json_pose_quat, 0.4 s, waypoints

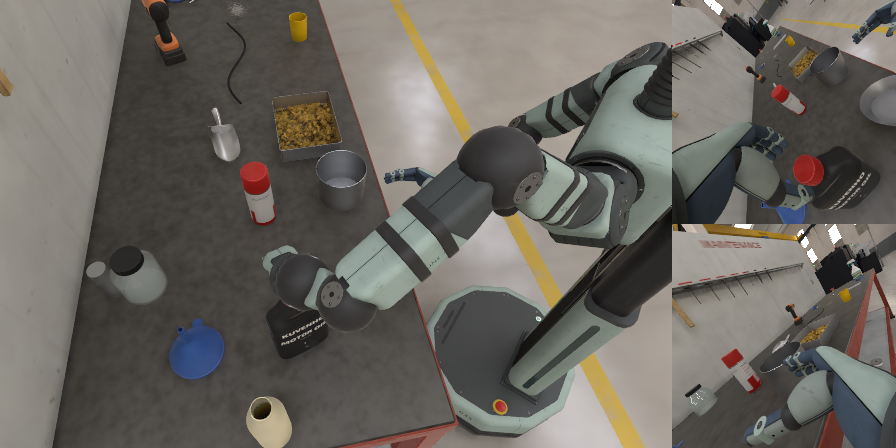R 423 134 117, 50 86 -10, 87 -50 1, 81, tips 13 -11 103, 18 88 105, 4 89 105, -11 90 103. L 423 531 258, 1 0 -100, -88 48 0, 56, tips 12 -5 105, 18 -74 105, 3 -74 105, -10 -74 102. Camera 161 775 910, 34 -48 -81, -83 -56 -1
{"right": {"position": [0.423, 0.134, 0.117], "rotation": [0.333, -0.641, -0.375, -0.581], "gripper": 0.081, "thumb": [0.013, -0.011, 0.103], "index": [0.018, 0.088, 0.105], "middle": [0.004, 0.089, 0.105], "ring": [-0.011, 0.090, 0.103]}, "left": {"position": [0.423, 0.531, 0.258], "rotation": [0.004, -0.512, 0.859, 0.000], "gripper": 0.056, "thumb": [0.012, -0.005, 0.105], "index": [0.018, -0.074, 0.105], "middle": [0.003, -0.074, 0.105], "ring": [-0.010, -0.074, 0.102]}}

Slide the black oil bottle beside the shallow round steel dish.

{"right": {"thumb": [0.014, -0.011, 0.104], "index": [0.018, 0.089, 0.105]}, "left": {"position": [0.422, 0.529, 0.222], "rotation": [0.003, -0.509, 0.861, -0.003], "gripper": 0.057, "thumb": [0.013, -0.005, 0.105]}}
